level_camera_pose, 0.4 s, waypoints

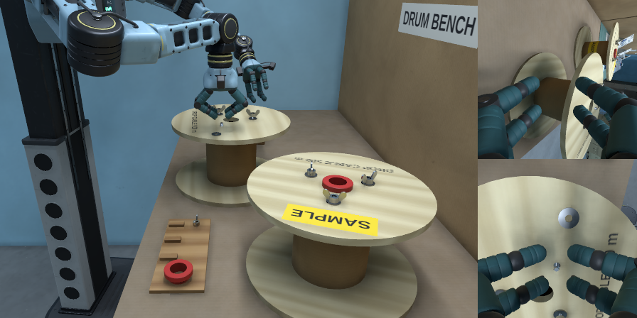R -44 290 922, 0 100 0, -100 0 -7, 18, tips 19 -17 109, 19 17 109, -19 17 109, -19 -17 109. L 68 295 1234, 24 54 -81, 5 -84 -55, 38, tips 19 27 131, 19 -27 131, -19 -27 131, -19 27 131. Base. Camera 1299, 0 40 92, 100 0 0
R489573481500600500400500493018t500500500i500500500m500500500r500500500 L517574559524554419505416445038t500500500i500500500m500500500r500500500 B500500500

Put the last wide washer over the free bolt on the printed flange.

R487575467500600500400500492023t500498500i500504500m500504500r500496500 L517574558524554419505416446038t500501500i500499500m500499499 B499500500
